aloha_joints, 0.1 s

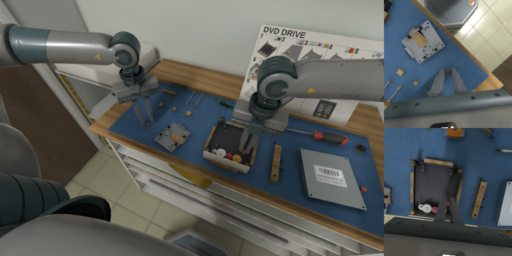R joints 98 19 -98 118 -86 82 -81, 470 -10 50, 0 0 -100, -1 -100 0, 11. L joints 106 68 -108 129 -88 83 -71, 454 355 49, 0 0 -100, -76 65 0, 24. Torso joints 590. Camera 126 32 511, 59 25 -77, 39 -92 0
[1.848, 1.191, -1.894, 2.255, -1.538, 1.456, -1.234, 0.18, 1.704, 0.328, -1.708, 2.057, -1.504, 1.425, -1.414, 0.08, 0.590]

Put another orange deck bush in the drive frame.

[1.844, 1.190, -1.895, 2.254, -1.543, 1.452, -1.233, 0.18, 1.703, 0.329, -1.709, 2.059, -1.505, 1.425, -1.413, 0.00, 0.590]
